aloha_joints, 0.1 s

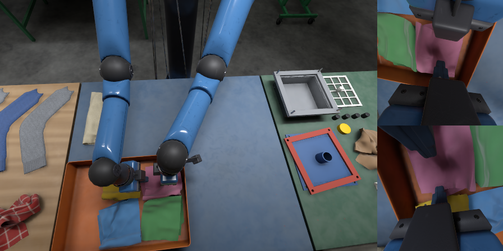R joints -3 45 50 16 -93 -91, 680 -122 21, 0 27 -96, 100 9 3, 0. L joints -21 46 56 5 -93 -63, 670 -36 68, 11 -13 -98, -99 -9 -10, 0. Torso joints 617. Base. Camera 738 10 704, -39 5 -92, 0 100 6
[-0.375, 0.811, 0.970, 0.081, -1.626, -1.097, 0.00, -0.054, 0.780, 0.867, 0.277, -1.628, -1.596, 0.00, 0.617, 0.000, 0.000, 0.000]

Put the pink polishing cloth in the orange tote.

[-0.375, 0.813, 0.967, 0.081, -1.625, -1.097, 0.00, -0.054, 0.749, 0.918, 0.278, -1.652, -1.589, 0.00, 0.617, 0.000, 0.000, 0.000]
